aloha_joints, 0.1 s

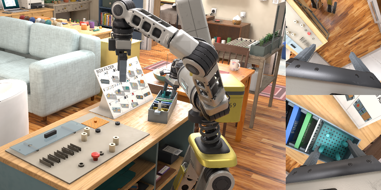R joints 69 127 -116 74 -46 49 -95, 28 -703 71, 24 -3 -97, 32 -94 11, 85. L joints 154 36 -122 78 -45 111 -145, 392 242 512, 0 0 -100, 0 100 0, 110. Torso joints 448. Base. Camera 479 1409 878, -13 -93 -35, -99 12 5
[2.683, 0.630, -2.128, 1.355, -0.782, 1.945, -2.523, 1.00, 1.212, 2.215, -2.019, 1.288, -0.805, 0.850, -1.650, 0.78, 0.448, 0.000, 0.000, 0.000]

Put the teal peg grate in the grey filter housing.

[2.683, 0.630, -2.128, 1.355, -0.782, 1.945, -2.523, 1.00, 1.227, 2.206, -2.040, 1.280, -0.803, 0.840, -1.655, 0.69, 0.448, 0.000, 0.000, 0.000]
